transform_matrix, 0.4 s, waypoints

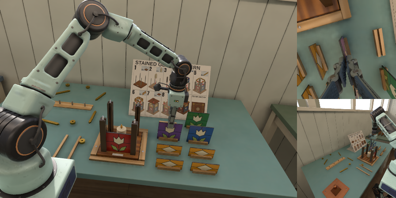R 418 -411 98, 3 0 -100, 100 0 3, 3. Base. Camera -325 -319 657, 86 2 -51, 7 -99 8
matrix: -0.003 0.999 0.034 0.418 1.000 0.003 -0.001 -0.411 -0.001 0.034 -0.999 0.098; gripper: 0.003
base: 0.000 0.000 0.000

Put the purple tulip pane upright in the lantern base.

matrix: -0.192 0.981 0.034 0.420 0.981 0.192 0.000 -0.399 -0.007 0.034 -0.999 0.159; gripper: 0.000
